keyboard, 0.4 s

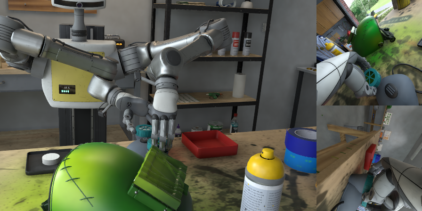R -24 369 984, 29 42 -86, 95 0 32, 54, tips 13 15 134, 25 85 136, 6 85 135, -11 79 131. L 18 357 863, -1 100 1, 0 -1 100, 51, tips 13 -17 134, 25 -84 135, 6 -84 135, -11 -77 131. Camera 433, 1 28 96, 100 -5 0

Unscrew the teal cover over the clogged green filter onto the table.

R> x15 thumb 0 1 -1 index 0 0 -1 L> r1 s1 q41 x15 thumb -1 -1 0
